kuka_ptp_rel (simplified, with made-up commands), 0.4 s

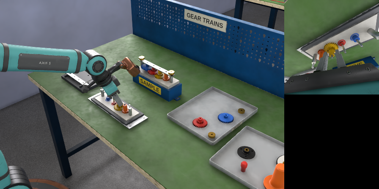R joints 33 -15 127 -4 46 9, 479 -279 58, 29 -24 -93, 64 77 0, 25. Camera -459 -861 834, 74 37 -56, 42 -91 -5

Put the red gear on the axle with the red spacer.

PTP_REL {A1 2.48, A2 1.01, A3 -4.61, A4 1.01, A5 3.57, A6 -2.43}
GRIP(28.9)
